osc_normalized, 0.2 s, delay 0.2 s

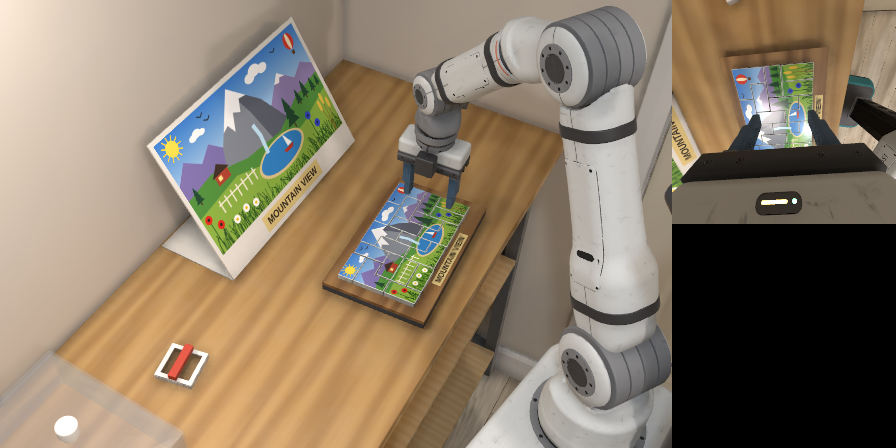R 481 -175 101, 0 0 -100, -97 -24 0, 67. Base. Camera -88 724 1136, 45 -52 -73, -75 -66 0

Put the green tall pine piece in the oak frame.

[-0.001, -0.001, 0.120, 0.000, 0.000, 0.000, -0.23, 0.000, 0.000, 0.000]
